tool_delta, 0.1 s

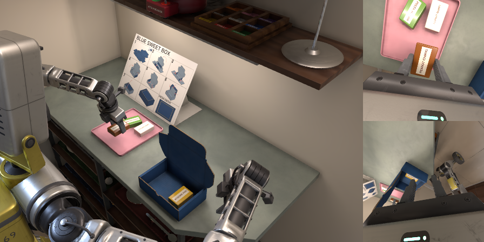R 117 823 627, -31 91 29, -5 29 -95, 40. L -255 882 1048, 11 97 22, 74 7 -67, 51. Base. Camera 983, 0 63 78, 100 0 0

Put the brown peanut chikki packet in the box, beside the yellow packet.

R500500500500500500500 L494561474498499502497 B500500500
